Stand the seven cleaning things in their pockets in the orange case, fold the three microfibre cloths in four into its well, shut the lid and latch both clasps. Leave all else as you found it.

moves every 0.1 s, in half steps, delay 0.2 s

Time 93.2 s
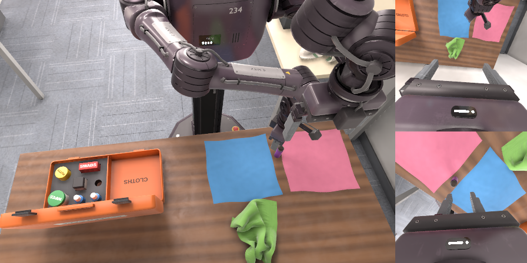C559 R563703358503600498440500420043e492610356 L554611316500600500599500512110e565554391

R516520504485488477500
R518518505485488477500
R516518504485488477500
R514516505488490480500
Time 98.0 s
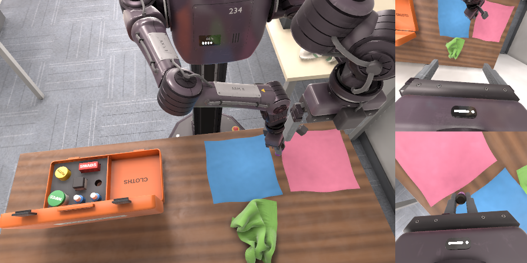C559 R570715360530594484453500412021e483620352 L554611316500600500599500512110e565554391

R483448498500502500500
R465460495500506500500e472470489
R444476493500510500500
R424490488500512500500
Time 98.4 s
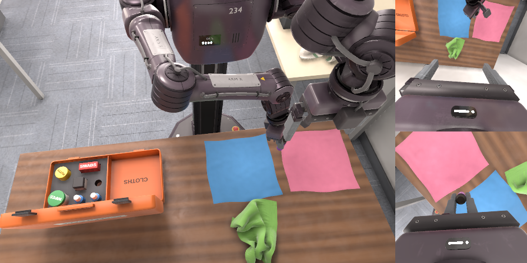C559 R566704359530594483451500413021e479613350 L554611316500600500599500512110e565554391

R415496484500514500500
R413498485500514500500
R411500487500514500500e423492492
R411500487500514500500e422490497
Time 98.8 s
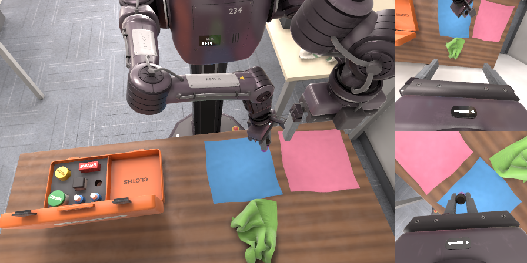C559 R548703355528594480442500418021e463612346 L553611315500600500599500512110e565554392

R413500487500514500500e421494501
R413500485500514500500e421496505
R411500485501514502500e418498510
R413498487501516502500e419496516
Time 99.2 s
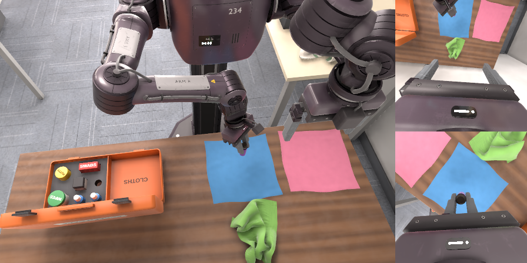C559 R528703352526594477434500425021e445610347 L553611316500600500599500512110e564554392

R413500487500516500500e417496523
R413500487500514500500e415496530
R413498487500514500500e413498537
R415498486500514500500e416500542
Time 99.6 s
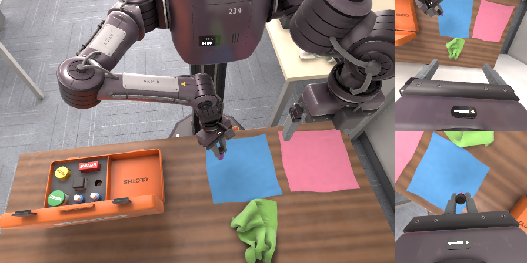C559 R509703348523594475425500433021e426609352 L553611316500600500599500512110e564554392

R413500487499514502500e418500550
R413500487499516502500e420504557
R415500486500516500500e422504565
R415498484500514500500e427502572
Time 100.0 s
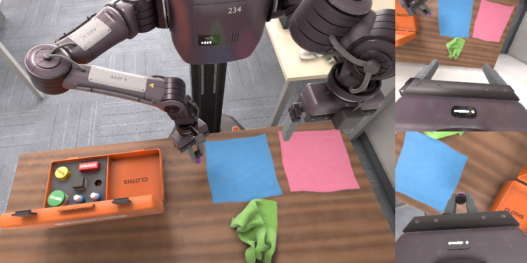C559 R489703345520594472418500442021e407609363 L553611316500600500599500512110e565554391

R413498487500514500500
R413498487501514502500
R415500486501516502500
R415500486500516500500
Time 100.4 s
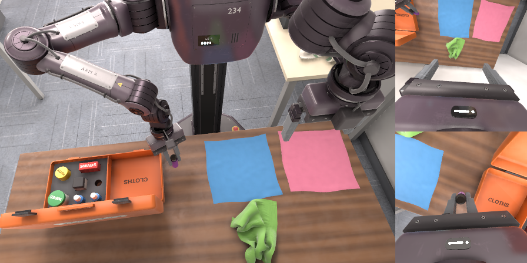C559 R469703341517594470412500452021e391611381 L553611316500600500599500512110e565554391

R413498487498514501500
R413498487499514502500
R413498487501516502500
R415498486500516500500
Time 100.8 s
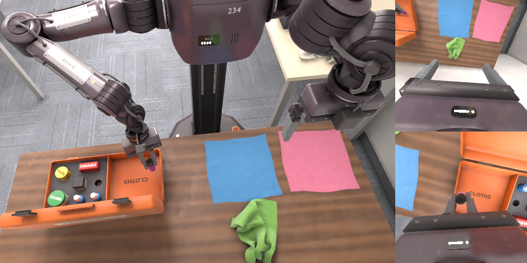C559 R450703337513594468407500462021e382615400 L553611316500600500599500512110e565554391

R415498486500514500500
R415498486500514500500
R415498486500516500500
R416498488501516502500
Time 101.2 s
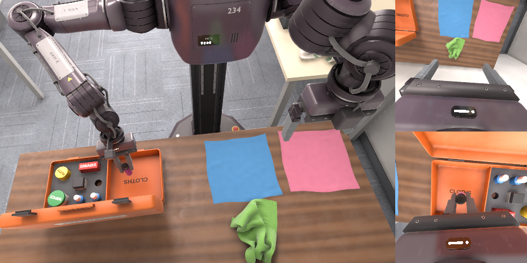C559 R430703334510594467404501473021e379618413 L553611316500600500599500512110e565554391

R416498488499514502500e500510529
R420502487498514501500e501512520
R437510488500512500500e500506506
R455518496501508502500
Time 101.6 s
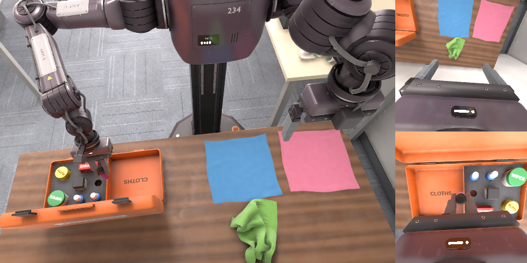C559 R411703330506594466401500484021e379620421 L553611316500600500599500512110e565554391

R477526498
R494532500
R502526501
R503514503
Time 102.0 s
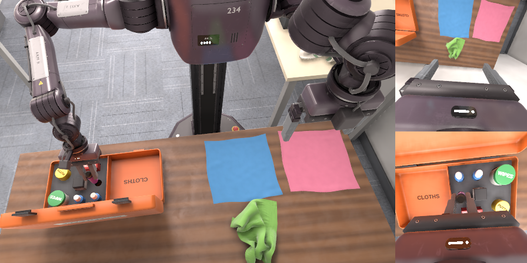C559 R405710329504594466401500488021e379620420 L553611316500600500599500512110e565554391

R501504504
hold
hold
hold
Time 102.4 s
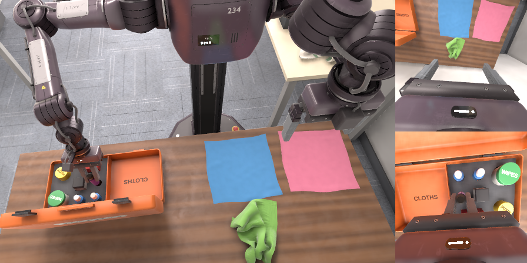C559 R405712329504594466401500488021e379620419 L553611316500600500599500512110e565554391

R502498501
R504498501
hold
hold
hold
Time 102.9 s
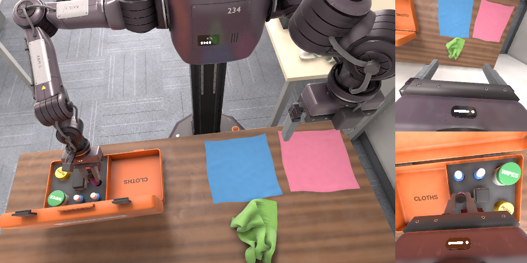C559 R405712329504594466401500488021e379620419 L553611316500600500599500512110e565554391

R504498505
R504502507499502498500
R504504507
R504506505500500500500
R501508504
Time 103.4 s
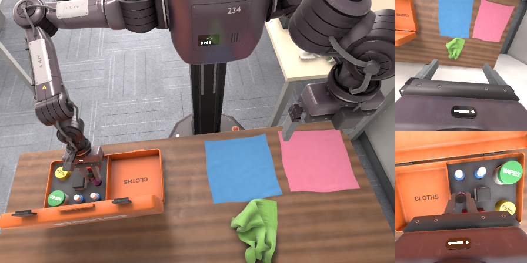C559 R406713330504594466401501489021e379620419 L553611316500600500599500512110e565554391

R501508502
R502508501
R502508501
R501508502
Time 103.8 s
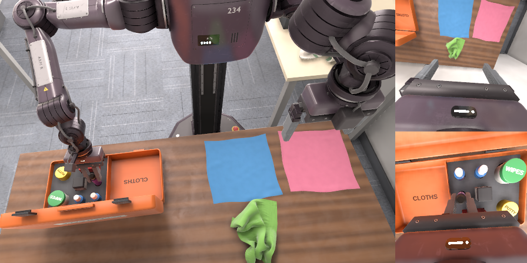C559 R406715330504594466401500488021e379620418 L553611316500600500599500512110e565554391

R501510502
R503510503
R503508503
R501506502
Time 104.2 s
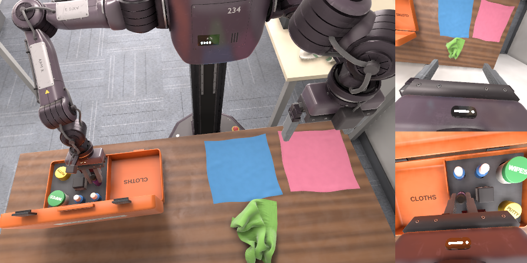C559 R406718330504594466401500488021e379619417 L553611316500600500599500512110e565554391

R502508501
R502508501
R501508502
R501508504
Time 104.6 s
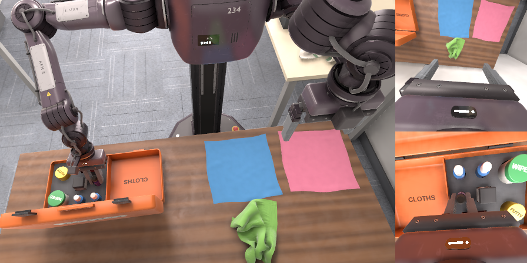C559 R406720330504594466401500488021e379619416 L553611316500600500599500512110e565554391

R501508504
R503508503
R501498502
hold
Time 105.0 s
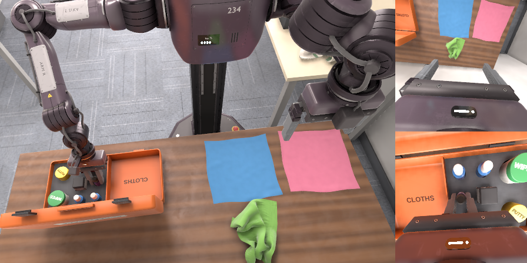C559 R406721330504594465401500489021e379619415 L553611316500600500599500512110e565554391

hold
R503498503
hold
hold
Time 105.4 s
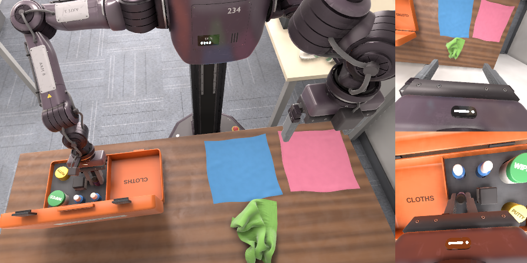C559 R405721330504594466401500488021e379619415 L553611315500600500599500512110e565554391

R501498502500500500511
hold
hold
hold
hold
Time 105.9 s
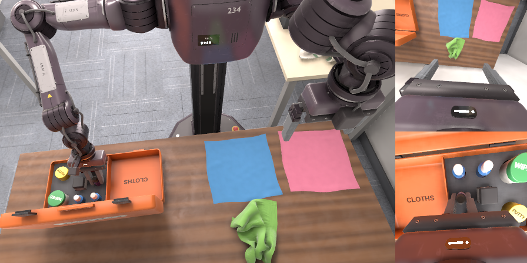C559 R406721330504594466401500488025e379619415 L553611316500600500599500512110e565554391

hold
R503496503
hold
hold
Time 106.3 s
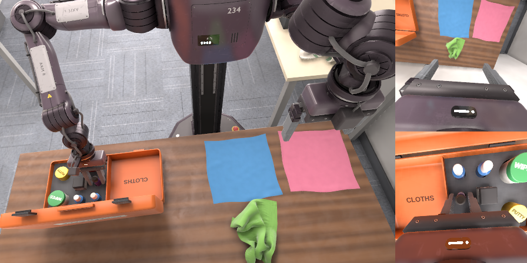C559 R406721330504594466401500488032e379619415 L553611316500600500599500512110e565554391

hold
R501490502 L503508510500504500500
R501480502 L504520515500508500494
R503466503 L507534525500516500500e553494512
R503454503 L507548533500522500488e562492522
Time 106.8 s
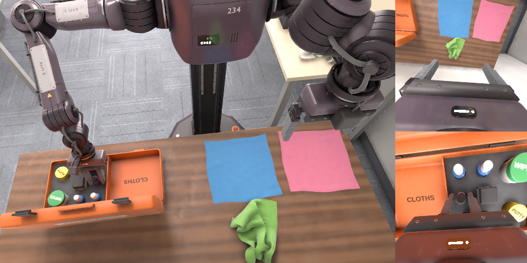C559 R405720330504594466401500488032e379619417 L553612316500600500600500510110e569554392

R503448503 L505556540498526501500e565500517
R502448501 L503560543499528502488e563510512
R512456505502494501500 L503560541501530502500
R525466510502488501500 L503562541500530500494
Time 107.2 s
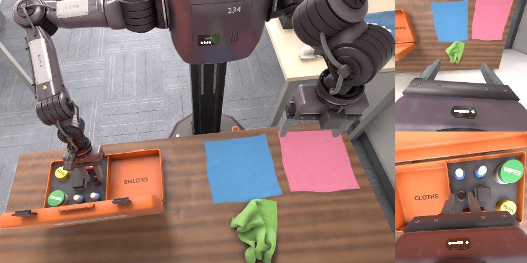C559 R406710330504594466401500488032e379620421 L554623323500600500600500492093e585553397

R544480517503482503500 L505562542500530500500
R559494525504474505500 L505562542500530500495
R570500528504470507500 L507562542500528500500
R573504530506468507500 L505562542500528500494e541528491
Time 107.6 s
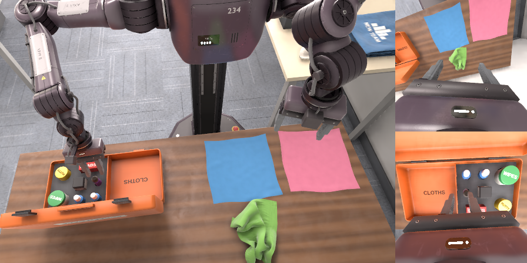C559 R413704333506595468403499477032e379620420 L554638332500600500595500469082e596557398

R573504530506468507500 L505562542500530500500
R573506532506468507500 L505562542500530500495
R573506532504468507500 L505560542500528500500e529528492
R573504530504468505500 L505562542501528502494e532534487
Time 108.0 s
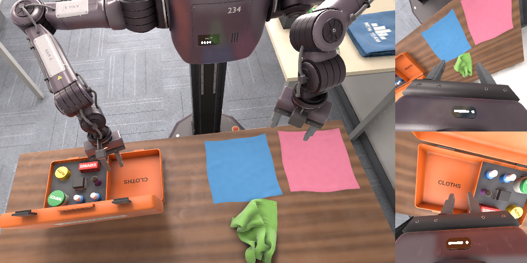C559 R429705339508596474411495454032e379618412 L555652341500600500586499448071e604562397

R573504530505468505500 L505562540501530502500e525532487
R573504530506468507500 L505562540500530500495e523532485
R573504530506468507500 L505562542500530500500e522538483
R573504530506468507500 L505562542500528500494e524544483
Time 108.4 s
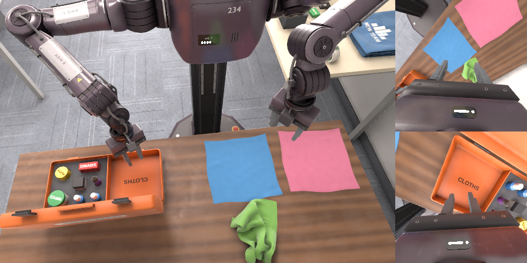C559 R445706346509598480426493433032e382616399 L556666350500600500572500430060e611570395

R571504532506468507500 L505562542500528500500e524548481
R573504532505468505503 L505560540500530500495e521550480
R573504530504468505500 L505562540500530500500e516544481
R571504530504468507500 L505562542500528500494e514546484
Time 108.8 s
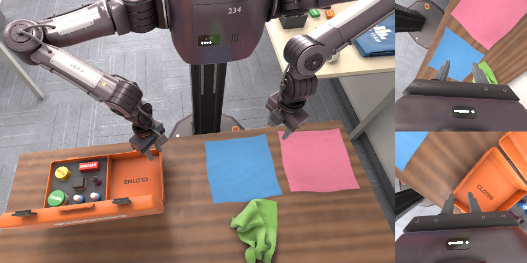C559 R461708352508599487445493417032e390614381 L556680358500600500554500416049e616580391

R571504530506468507500 L505562542500528500500e518558483
R571504530505468505500 L505562540498530501495e517560485
R571506530505468505500 L503560541498528501500e515560488
R571506530506468507500 L502558537500524500500e516564489
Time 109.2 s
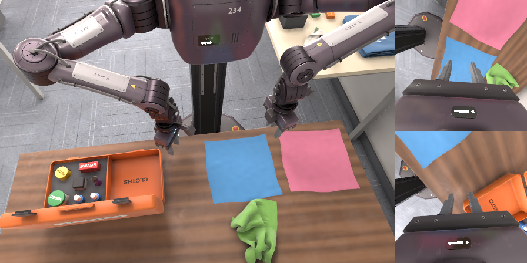C559 R476709358506600492468494405035e406613363 L557695367500600500534500406038e619592388

R571504530506468507500 L502554529500520500500e508554490
R568504529505468505500 L501550520500514500500e504546491
R561510525504472505500 L500546515500508500500e500542492
R550516524503476503500 L498542509500504500497e500540494
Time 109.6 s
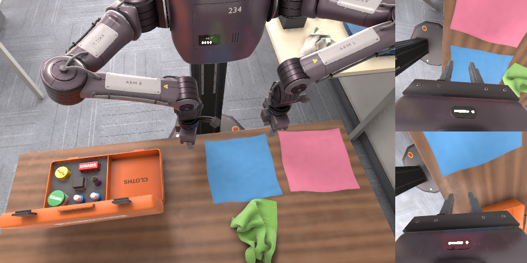C559 R492710365502600498493498400035e427614351 L558708374500600500516500401038e622604385

R531528516502484501500 L498540507500502500497e501544496
R517538510500490500500 L497540505
R510544506 L498542507
R505546505500498500500e518522497 L498540507498502501500
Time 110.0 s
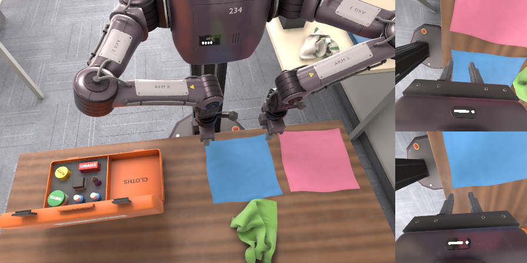C559 R502715369500600500509500400035e439618347 L558718376500600500513500401035e622613384

R504544505500498500500 L497538505
R503540503500498500500 L499534504500502500500e500530500
R503530503 L499524504e501528504
R501518502 L499514504e499520504
